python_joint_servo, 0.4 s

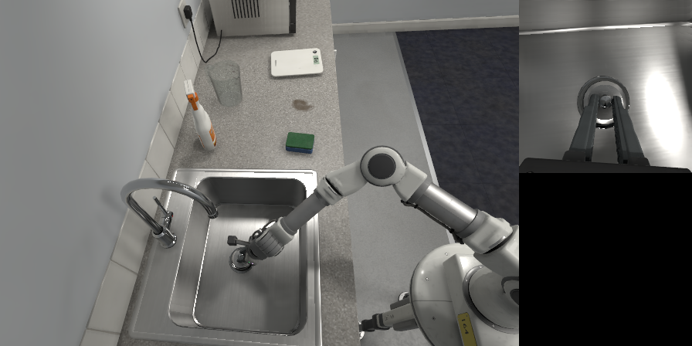R joints 43 77 52 86 -102 37 -115, 668 -123 784, 46 -9 -88, -18 -98 0, 19. Torso joints 311. Camera 489 166 1757, 12 -53 -84, -99 -8 -10
arm.servo_j([0.751, 1.342, 0.906, 1.497, -1.788, 0.652, -2.004])
arm.gripper.move(0.019)
torso.move(0.311)

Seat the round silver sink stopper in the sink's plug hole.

arm.servo_j([0.736, 1.370, 0.883, 1.477, -1.818, 0.634, -1.980])
arm.gripper.move(0.000)
